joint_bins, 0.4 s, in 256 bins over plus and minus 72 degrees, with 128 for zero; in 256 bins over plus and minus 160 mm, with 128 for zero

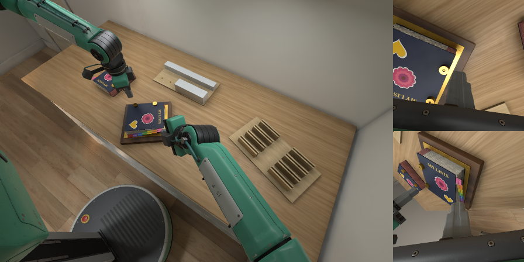R joints 76 48 -98 116 -77 37 70, 468 -46 123, -7 73 -68, -33 -66 -68, 0. L joints 90 48 -109 117 82 -73 -137, 491 201 100, -1 -1 -100, 47 89 -2, 0. Torso joints 666. Base. Camera 344 -338 659, 33 36 -87, 70 -71 -3

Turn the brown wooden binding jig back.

145 101 112 128 90 161 208 0 125 134 123 124 123 134 99 0 131 128 128 128
